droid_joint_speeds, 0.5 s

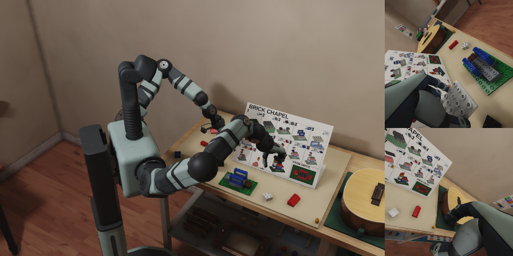R joints 157 45 45 102 62 -17 -41, 513 -271 333, -1 -1 -100, 100 8 -1, 45, tips 12 10 104, 19 68 105, 5 68 105, -8 34 55. L joints 129 34 42 113 25 0 -56, 504 109 130, -1 1 -100, -74 67 1, 38, tips 13 -5 105, 13 -74 106, 5 -37 53, -8 -36 47. Torso joints 697. Base. Camera -155 -1275 1335, 27 77 -58, 94 -35 -2

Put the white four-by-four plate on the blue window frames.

[0.00, 0.00, 0.00, 0.00, 0.00, 0.00, 0.00, 0.44, 0.000, 0.000, 0.000, 0.000, 0.000, 0.000, 0.000, 0.000, 0.000, 0.000, 0.000, 0.000, -0.23, -0.58, 0.29, -0.28, 0.01, 0.02, 0.19, 0.71, 0.000, 0.000, 0.000, 0.000, 0.000, 0.000, 0.000, 0.000, 0.000, 0.000, 0.000, 0.000, 0.001, 0.000, 0.000, 0.000]
